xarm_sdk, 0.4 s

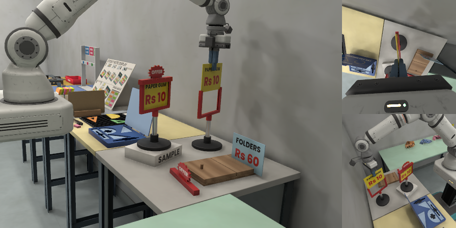R 701 -99 320, 0 0 -100, 35 -94 0, 1. Base. Camera -110 -1063 423, 53 82 -23, 84 -54 4
arm.set_servo_cartesian([700.9, -99.0, 319.8, -179.8, 0.1, 20.5])
arm.set_gripper_position(9)
base.move(0.0, 0.0, 0.0)

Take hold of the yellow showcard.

arm.set_servo_cartesian([701.1, -99.0, 313.6, -179.8, 0.1, 20.5])
arm.set_gripper_position(25)
base.move(-0.2, 0.0, 0.0)
